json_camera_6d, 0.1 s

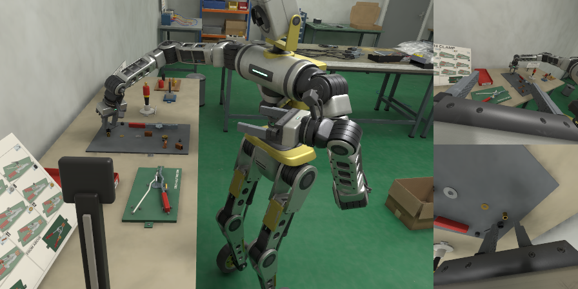R -454 -84 1313, -34 67 66, -66 33 -67, 34. L 91 -63 751, -85 -24 48, 53 -40 74, 110. Base. Camera 648, 6 -87 -48
{"right": {"position": [-0.454, -0.084, 1.313], "rotation": [0.670, 0.664, -0.332, -0.661, 0.330, -0.675], "gripper": 0.034}, "left": {"position": [0.091, -0.063, 0.751], "rotation": [-0.015, -0.884, -0.466, 0.532, -0.402, 0.745], "gripper": 0.110}, "base": [0.000, 0.000, 0.000]}

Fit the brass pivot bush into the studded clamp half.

{"right": {"position": [-0.455, -0.084, 1.313], "rotation": [0.672, 0.664, -0.327, -0.658, 0.332, -0.676], "gripper": 0.034}, "left": {"position": [0.091, -0.063, 0.751], "rotation": [-0.015, -0.884, -0.467, 0.533, -0.402, 0.745], "gripper": 0.110}, "base": [0.000, 0.000, 0.000]}
